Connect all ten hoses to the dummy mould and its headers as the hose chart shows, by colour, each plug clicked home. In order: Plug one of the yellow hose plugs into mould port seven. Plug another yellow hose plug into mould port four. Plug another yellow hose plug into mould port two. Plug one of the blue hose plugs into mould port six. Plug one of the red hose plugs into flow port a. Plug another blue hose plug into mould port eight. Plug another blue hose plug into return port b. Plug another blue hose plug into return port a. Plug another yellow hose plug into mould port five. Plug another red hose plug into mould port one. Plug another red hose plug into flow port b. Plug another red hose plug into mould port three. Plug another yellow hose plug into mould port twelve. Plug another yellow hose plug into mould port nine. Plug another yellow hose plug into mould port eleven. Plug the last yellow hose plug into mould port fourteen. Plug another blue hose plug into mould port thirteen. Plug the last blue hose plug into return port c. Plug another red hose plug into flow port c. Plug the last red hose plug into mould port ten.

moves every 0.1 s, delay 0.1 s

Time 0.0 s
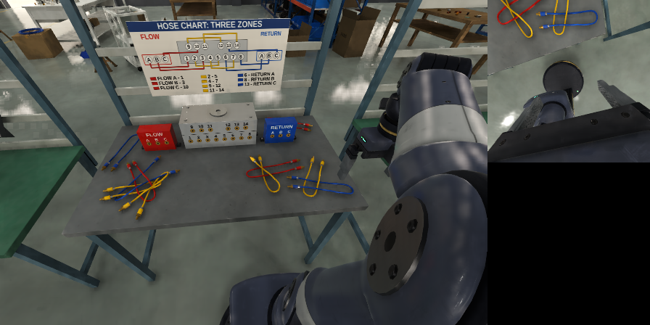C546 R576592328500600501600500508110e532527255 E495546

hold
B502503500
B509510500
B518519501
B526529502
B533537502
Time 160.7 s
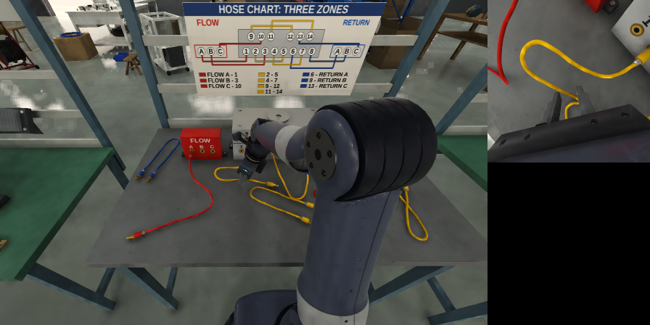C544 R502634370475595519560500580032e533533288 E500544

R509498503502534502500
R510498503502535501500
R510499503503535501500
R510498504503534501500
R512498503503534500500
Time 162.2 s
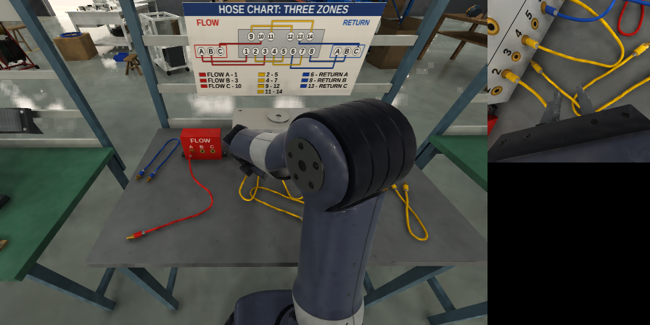C544 R518632373537589527559500419032e525535292 E500544

R510499497502530497500
R508499497501526498500
R506499498500521499500
R504499499500515499500
R503499499501509499500
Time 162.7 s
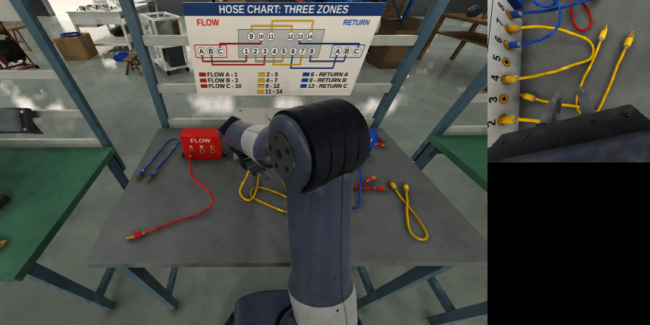C544 R522631372548587507515499401032e522539299 E500544

R502499498500504499500
R501499499500501500500
hold
hold
hold
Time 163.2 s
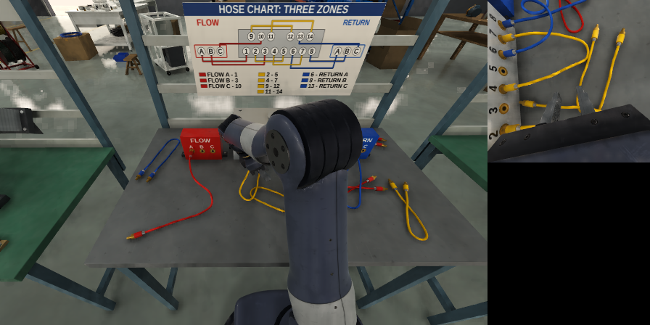C544 R523631371549587504509500400032e522539300 E500544

R501500504500494500500
R501500509500486500500
R501500515500479500500
R501501519500473500500
R501501522500470500500
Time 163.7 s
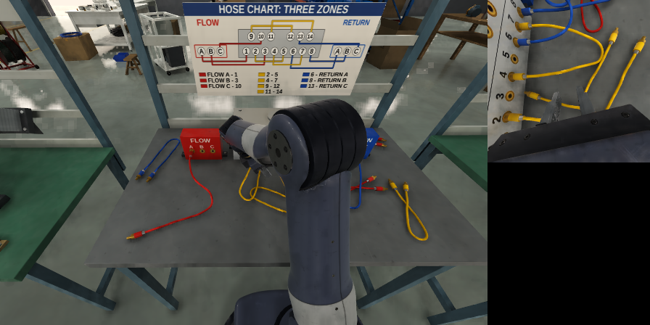C544 R523632379545587521543499410032e523538299 E500544

R500500522500469501500
R499501522500468501500
R499501522500467500500
R499501521500468500500
R498500521500469501500
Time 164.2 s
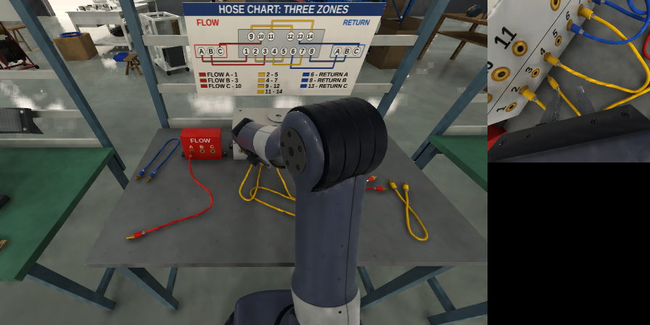C544 R522632390528587541583499444032e527537297 E500544

R498500520500469501500
R498501518500471500500
R498501515500475500500
R498500512500479500500
R499499509500484501500
